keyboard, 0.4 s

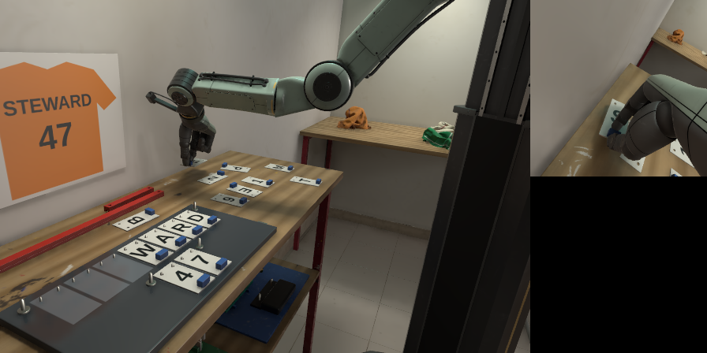R -207 319 1030, -20 98 7, 34 0 94, 0, tips 19 42 149, 22 69 151, 8 52 79, -13 50 71. Base. Camera 381, 2 33 94, 100 -6 0

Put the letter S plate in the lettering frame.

> a5 r12 s101 q14 thumb 1 6 -2 index 0 -5 -2 middle 0 1 -2 ring 0 1 -2
